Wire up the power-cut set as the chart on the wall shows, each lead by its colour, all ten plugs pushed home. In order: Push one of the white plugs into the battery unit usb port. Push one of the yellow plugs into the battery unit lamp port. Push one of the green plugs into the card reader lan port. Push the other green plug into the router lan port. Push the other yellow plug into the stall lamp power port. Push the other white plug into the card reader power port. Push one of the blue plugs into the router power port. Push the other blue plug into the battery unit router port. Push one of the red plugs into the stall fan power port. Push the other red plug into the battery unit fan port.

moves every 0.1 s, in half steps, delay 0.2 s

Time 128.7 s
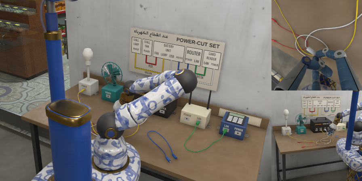C526 R493708575474590534566542438014t500528600i509501635m492501635e559617495

R612500463500536493500
R611500464500536493500e481492411
R611500464500536493500e480498420
R611500464500536493500
R611500464500536493500
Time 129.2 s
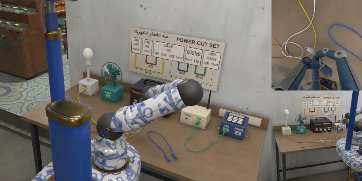C526 R523708566489591540546540421014t500528600i509501635m492501635e555616469

R611500464500536493500
R612498463500536493500e479494459
R612498463500536493500e482498466
R611500464499536491500e486498476
R612500463497536492500
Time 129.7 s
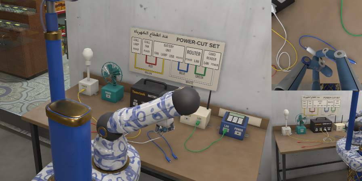C526 R556708555509591541518539410014t500528600i509501635m492501635e549615456

R613498464497534492500
R615498470498532494500
R617500477498532494500e514512510
R620502484497530492500e524518518
R621500493497528492500e529522529
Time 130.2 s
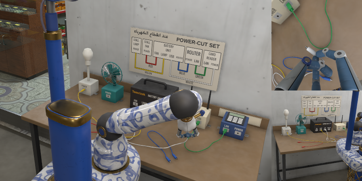C526 R584708546524591535494537408014t500528600i509501635m492501635e549617454

R620500506498524494500
R621500515498522494500
R622504526497520495500
R618506536497518495500
R613514546499514496500
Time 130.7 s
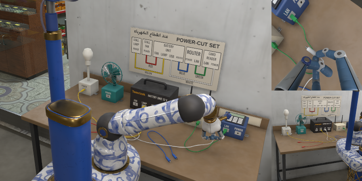C526 R620709547534590526473536411014t500528600i509501635m492501635e559625464

R604522550499510496500
R580536554
R554544558499502496500
R531542549
R517532537
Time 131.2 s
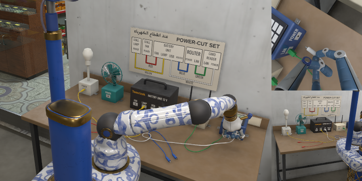C526 R642716558537590522466535413014t500528600i509501635m492501635e569641485

R507518522
hold
hold
hold
hold
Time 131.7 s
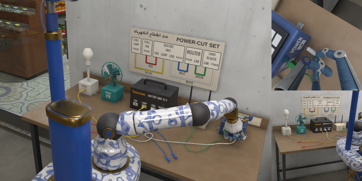C526 R646721564538590522466536413014t500528600i509501635m492501635e570645490

hold
R503494508500502500500
R506490513
R505492511
R503496508
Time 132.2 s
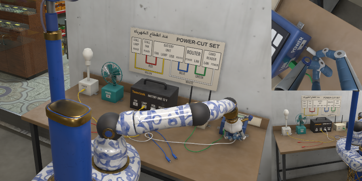C526 R646721565538590522466536413014t500528600i509501635m492501635e570645492

R502498506
R503500508
R504500507
R503500508
hold
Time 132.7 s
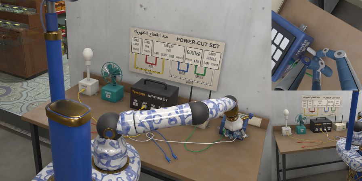C526 R647720567538590522466536413014t500528600i509502635m492502635e570646494

hold
hold
R503500508
R506498513
R506498515
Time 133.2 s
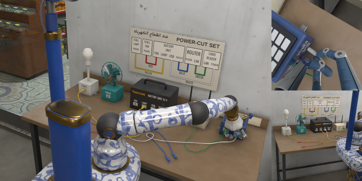C526 R647720567538590522466536413015t500528600i509503635m492504635e570646494

R506498515
R505498518
R506498520t500500502
R507498522502500499500
R508500519t500500502m510492492
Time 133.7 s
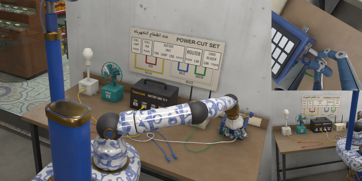C526 R648719569538590522466535413018t500528600i509507636m492508636e570647497

R504498517
R505498514t500500498m511491492
R501500504
R496502498
R494504492
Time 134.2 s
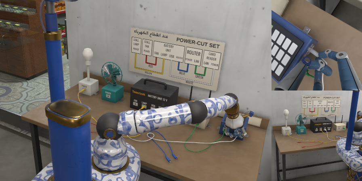C526 R649719570538590521465536413020t500528601i509509637m491510637e570647498

R495504489
R496502491t500500501
Ri488498493m510498494
Rt500500502i489499493m510500494
hold
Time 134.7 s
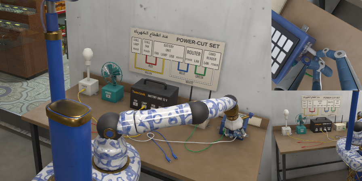C526 R648720568539590522466536413014t500528601i509502635m492502635e570646495

Rt500489516i495501497m504500497
Rt500461531i500504497m500503497
R496496498t500458528i505508496m494507496
R493482493t500468515i509510495m490510495e500492486
R485466486t500481507i506507497m494507497
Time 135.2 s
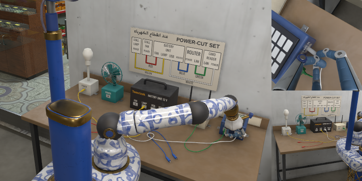C526 R647720568539590522466536413001t500503625i511504634m489504634e570646495

R474460469498504501500t500484504i504502501m496502501
R462458451498508501500t500493502
R442466440501520502500t500497501
R427478438503536505500
R420488453504548507500
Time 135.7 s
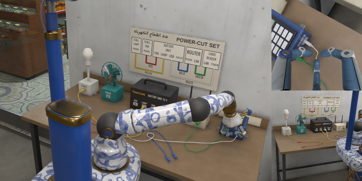C526 R637710557541589518457537418024t500480633i517510633m483510633e567634483

R419494470506556506500e471442493
R421496483506560506500e475452510
R426498487505562504500e478458522
R431498491505562504500
R433500494507562503500
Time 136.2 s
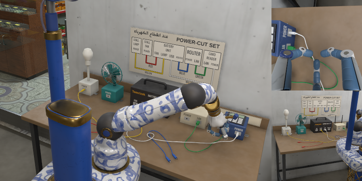C526 R618708550543590504424539448023t500480633i517510633m483510633e559618481

R435500493507564503500
R435500493506564501500
R436498495507562500500e490484531
R436498495506564498500e490488528
R436500495506564498500
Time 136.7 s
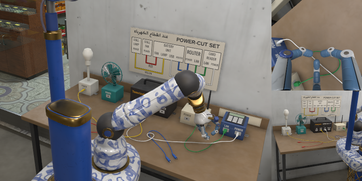C526 R599708547539591485409540506023t500480633i517510633m483510633e554611489

R435500496506564498500
R432498495505562497500
R429500495505562497500
R426500494504562495500e490490524
R421502493504562495500e491492523
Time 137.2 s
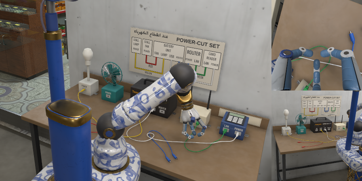C526 R583708546530591472425541552023t500480633i517510633m483510633e551607496

R412506492504558495500e487490523
R408514489502552496500
R422532485502540499500
R445546479500528500500
R474552479500516500500
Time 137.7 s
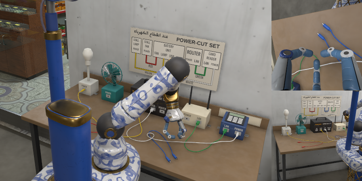C526 R561712543519591463459542581023t500480633i517510633m483510633e547604502

R493546483
R500526490
R502508496
R500500500
hold
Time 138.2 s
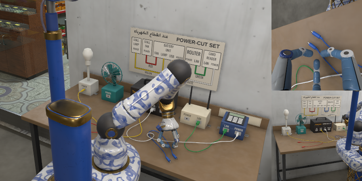C526 R558721539516591461465542584023t500480633i517510633m483510633e550608504

Rt500506503
Rt500509505
Rt500515498
Rt500520489
R500500500t500520488
Rt500519486
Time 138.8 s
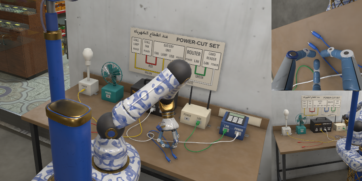C526 R558721539516591461465542584010t500499630i517510633m483510633e550608504

Rt500517485
Rt500516484
Rt500514483
Rt500510487
hold
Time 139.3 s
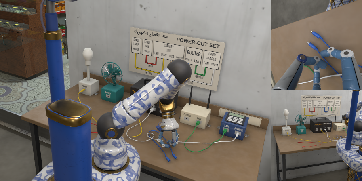C526 R558721539516591461465542584025t500523609i517510633m483510633e550608504

hold
R509514484e512510489
R516530470
R514538471t500500501
R508534483
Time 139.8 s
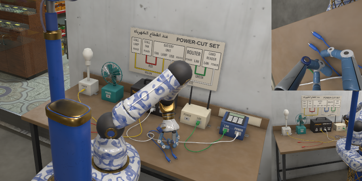C526 R560724536516591461465542584029t500528601i517510633m483510633e552610502

R504520495
hold
Rt500500498
hold
Ri493496502m507496502
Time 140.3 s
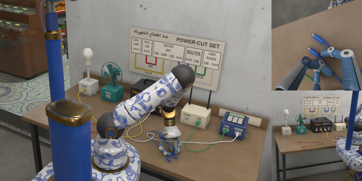C526 R561729534516591461465542584029t500528601i517510633m483510633e554612503

Ri493496501m507496501
Ri492496500m508496500
Rt500500501i490495497m510495497
Ri490495496m510495496
Rt500500502i490495496m510494496
Ri489496494m511495494
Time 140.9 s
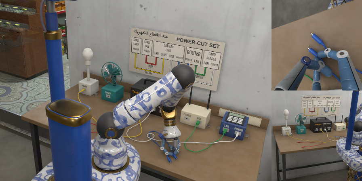C526 R561729534516591461465542584016t500528601i509504634m491504634e554612503

Rm511497494
Rt500500498
Ri489499494
hold
hold
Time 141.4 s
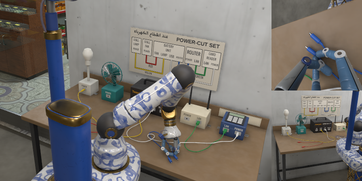C526 R561729534516591461465542584014t500528601i509501635m492501635e554612503

hold
R499482503
R500464507500498500500
R505444518500494500500
R510436529500488500500
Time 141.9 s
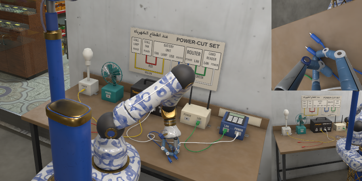C526 R561726534516591461465542584014t500528600i509501635m492501635e552609502

R516446545500470500500
R518462555500450500500e490494507
R519478557499440503500
R518488551501436502500
R515492548501434502500
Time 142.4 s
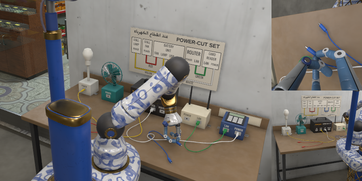C526 R564713545526591468443542571014t500528600i509501635m492501635e548605502

R513494544501434502500e502498492
R514494542501434502500e504500485
R512496540503434501500e505502482
R511498541503434501500e505504479
R511498541501434502500e509506477
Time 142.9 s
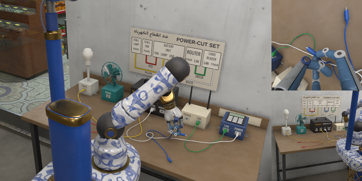C526 R569712558538592488412540526014t500528600i509501635m492501635e548605500

R511500538501434502500e512508475
R511500538501434502500e514512474
R511500541501434502500e516518474
R512500543499434503500e520524477
R513500544499434503500e527530479
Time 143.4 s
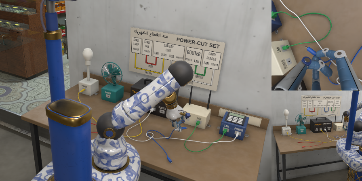C526 R572711569537592512413539471014t500528600i509501635m492501635e552608494

R514504546501436502500e530538484
R517508554501436502500e533548492
R519514560500438500500e537560504
R523528562500452500500
R525538563500470500500
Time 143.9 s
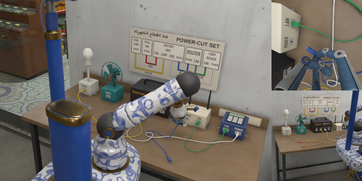C526 R575712583523593529444537426014t500528600i509501635m492501635e560619492

R523540552500486500500
R517534537
R510518518
R503506505
hold
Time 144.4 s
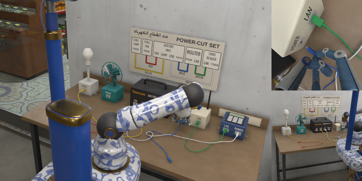C526 R581721596516593532459536416014t500528600i509501635m492501635e565631501

R500500500502500499500
hold
hold
R504492507
R511488512498502501500
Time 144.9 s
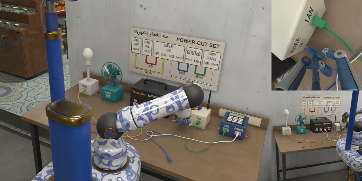C526 R581722596517593533459537417014t500528600i509501635m492501635e565631501

R509490510
R506496508
R503500505
R503500505
R504500507
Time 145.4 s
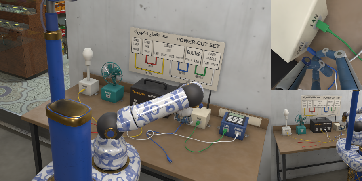C526 R582720599516593532458536417014t500528600i509501635m492501635e565631503

R504500507
hold
hold
hold
R503498508
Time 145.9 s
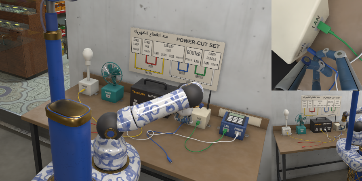C526 R583720599516593532458536417015t500528600i508503635m492503635e565632504

R505498511502502499500
R506498515
R506496515
R508496516
R510498518
R508498519m511492492
